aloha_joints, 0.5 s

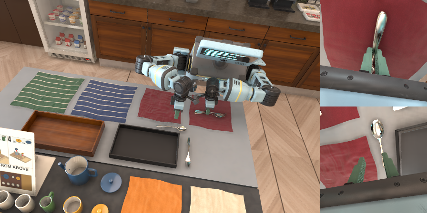R joints 157 41 -95 94 -70 101 -37, 559 -225 105, 0 0 -100, 100 0 0, 38. L joints 148 5 -89 100 107 -97 5, 434 -33 29, -1 12 -99, -100 0 1, 9. Torso joints 161. Base. Camera 1378 -289 1010, -69 -3 -73, -13 99 9
[2.579, 0.089, -1.546, 1.745, 1.876, -1.685, 0.094, 0.08, 2.741, 0.724, -1.655, 1.643, -1.226, 1.754, -0.639, 0.35, 0.161, 0.000, 0.000, 0.000]

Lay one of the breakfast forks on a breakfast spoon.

[2.579, 0.091, -1.547, 1.746, 1.875, -1.685, 0.094, 0.22, 2.741, 0.724, -1.655, 1.643, -1.226, 1.754, -0.639, 0.35, 0.161, 0.000, 0.000, 0.000]
